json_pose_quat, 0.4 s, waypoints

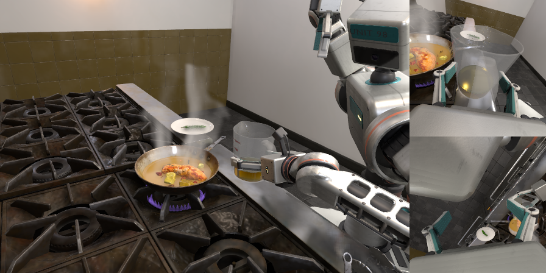R 339 54 327, 0 0 -100, 0 100 0, 144. L 498 295 52, 57 -75 -33, -80 -60 0, 109. Camera 459 1070 465, 21 -89 -41, -97 -24 3
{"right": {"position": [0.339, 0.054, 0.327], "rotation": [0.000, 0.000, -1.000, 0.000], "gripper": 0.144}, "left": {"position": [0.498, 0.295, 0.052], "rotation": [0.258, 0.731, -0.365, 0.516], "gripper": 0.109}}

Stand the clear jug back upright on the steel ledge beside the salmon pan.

{"right": {"position": [0.338, 0.054, 0.327]}, "left": {"position": [0.497, 0.295, 0.028], "rotation": [0.256, 0.731, -0.366, 0.516], "gripper": 0.099}}
